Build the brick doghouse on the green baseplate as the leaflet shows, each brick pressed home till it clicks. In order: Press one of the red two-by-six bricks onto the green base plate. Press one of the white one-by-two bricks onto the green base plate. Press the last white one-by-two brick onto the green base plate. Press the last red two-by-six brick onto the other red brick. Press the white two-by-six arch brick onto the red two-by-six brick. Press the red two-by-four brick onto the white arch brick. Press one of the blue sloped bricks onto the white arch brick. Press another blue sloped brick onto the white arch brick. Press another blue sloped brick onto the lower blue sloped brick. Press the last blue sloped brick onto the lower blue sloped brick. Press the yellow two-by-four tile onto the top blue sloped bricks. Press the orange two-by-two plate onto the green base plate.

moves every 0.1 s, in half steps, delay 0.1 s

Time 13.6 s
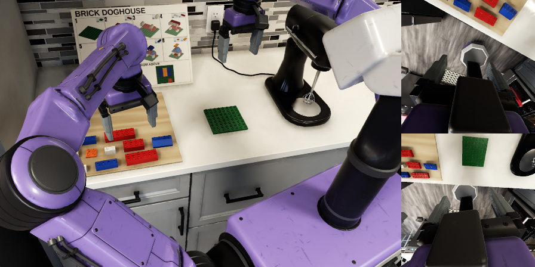C544 R534620455500600500587500549094e597573400 L468637395500600500587500549094e456580312

hold
R505500489
R514500476
R529500449
R547498420
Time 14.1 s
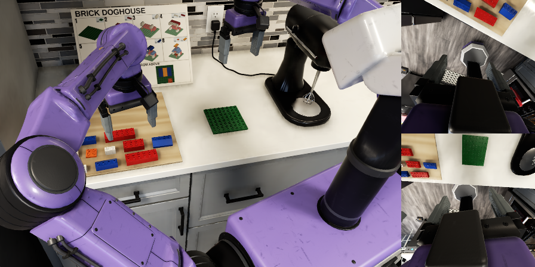C544 R534620453500600500587500549094e598572399 L468637395500600500587500549094e456580312

R561498396
R569498378e607460433
R573500371e626480458
R573500371e644510500
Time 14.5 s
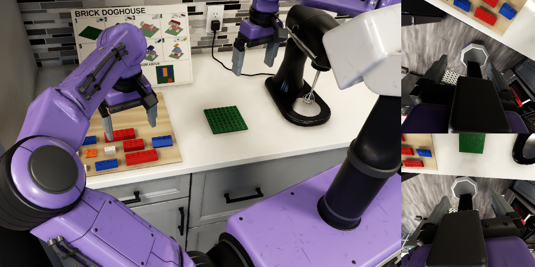C544 R545620435500600501587500549094e615564388 L468637395500600500587500549094e456580312

R567500381e640532527
R561498396e620542537
R550498418e588540533
R535498439e561532525
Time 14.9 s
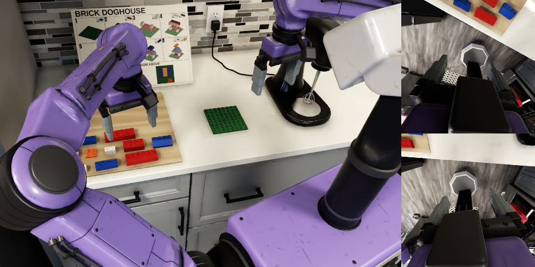C544 R555620418500600501587500549094e634569391 L468637395500600500587500549094e456581312

R523498460e536522517
hold
hold
hold
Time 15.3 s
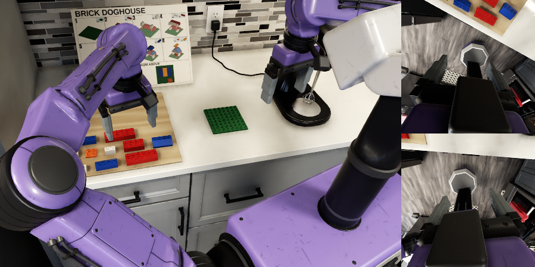C544 R557620413500600500587500549094e639572393 L468637395500600500587500549094e456581312

hold
hold
B500500499
B503500491
B507500477
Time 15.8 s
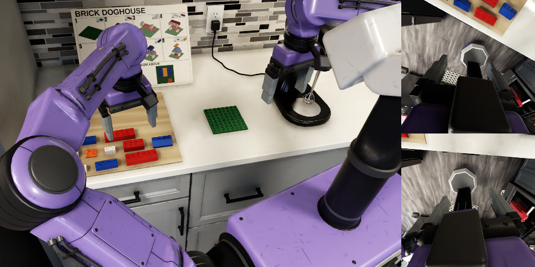C544 R558620413500600500587500549094e639572393 L468637395500600500587500549094e456580312

B511500460
L503502508 B515499447
R505502504 B519499437
L505500504 B521499430
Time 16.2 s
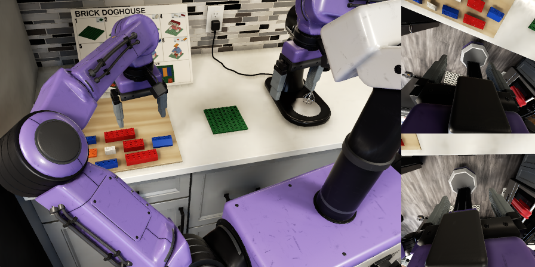C544 R567619418500600500593500537094e647572388 L476637412500600500593500537094e454580335

B521499427
B521498426
B520499431
B518499440
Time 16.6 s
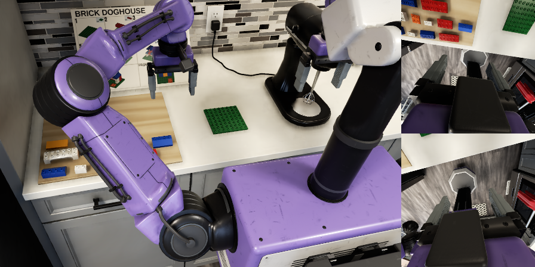C544 R586620424500600500599500517094e657572378 L495637438500600500599500517094e457580367

B515499451
B511499463
L497498496 B506500479
R497498496
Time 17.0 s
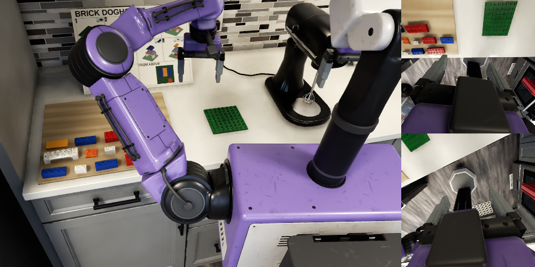C544 R598620427500600500600500504094e662572372 L510637452500600500600500504094e462580383

R495498497 L494498495
L495500496
R497500501
hold
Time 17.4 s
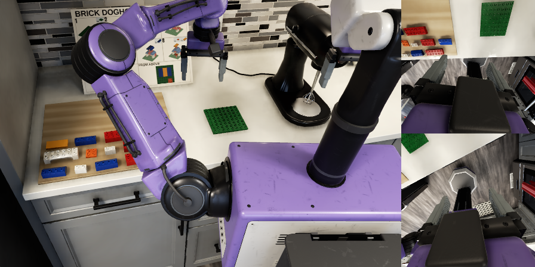C544 R598619426500600500600500503094e661572372 L510637451500600500600500503094e461580383

hold
hold
hold
hold
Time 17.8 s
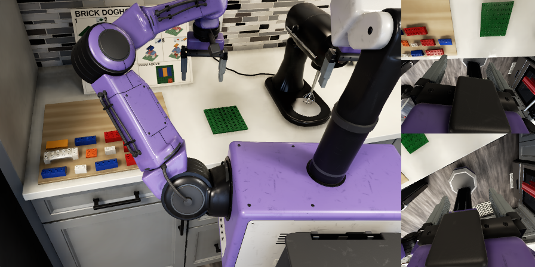C544 R598620426500600500600500503094e661572372 L510637452500600500600500503094e461580383

hold
hold
L489506499500506500460
L472514498500514500460
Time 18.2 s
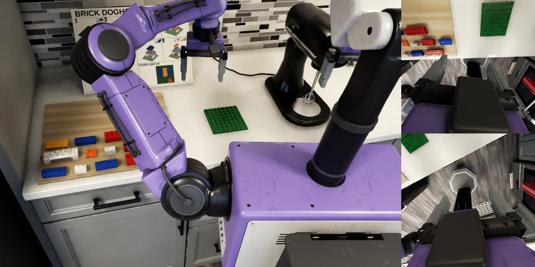C544 R598620426500600500600500503094e661572372 L510637452500600500600500503090e461581383

L447526495500526500460
L424536493500536500472
L406546493500544500500e430558480
L397550493500550500500e425568476
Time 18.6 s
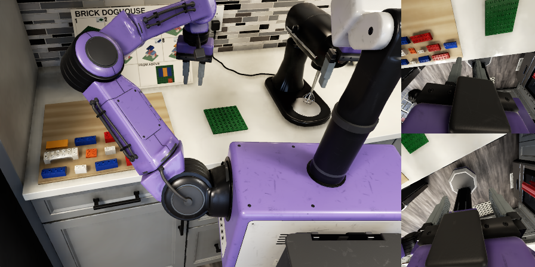C544 R598620426500600500600500503094e661572372 L502641451500600500599500489031e456584382

L395552492500552500500e428574475
L393552491500554500500e434574471
L393552491499552502500e440574467
L393554491499552502500
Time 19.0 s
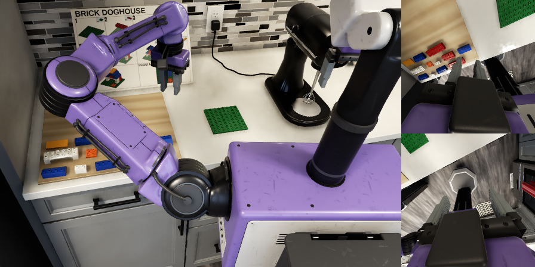C544 R598620426500600500600500503094e661572372 L483650450501600500591499459031e442598376

L393554491499552502500
L393554491499554502500
L395556492500554500500
L398560491500552500500
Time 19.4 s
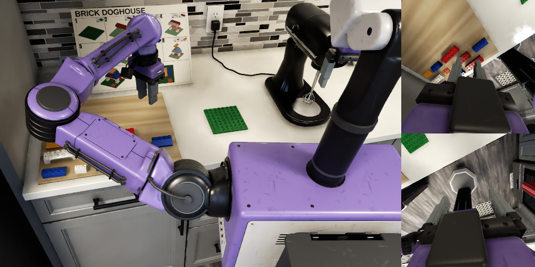C544 R598620426500600500600500503094e661572372 L467659449500600500576500435031e435609371

L404568492500552500500
L410578493499552502500
L426588493501552503500
L440596496501552503500
